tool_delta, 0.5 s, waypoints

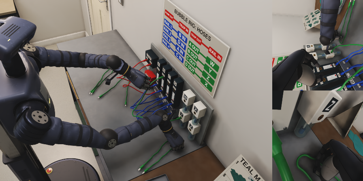R 218 1159 711, 0 100 -1, 76 0 -65, 0, tips 17 37 107, 19 53 108, 7 44 64, -10 41 57, -21 40 52. L 58 871 904, 61 68 40, -55 0 84, 11, tips 15 -28 124, 15 -66 125, 6 -43 74, -10 -40 66, -21 -39 59. Base. Camera 1157, 0 71 71, 100 0 0

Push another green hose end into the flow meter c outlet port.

R500500472500500501501t501508495i501492495m500500499r500502499l500500500 L500500500500500500499t500500500i500500500m500499499r500500500l499500499 B500500500
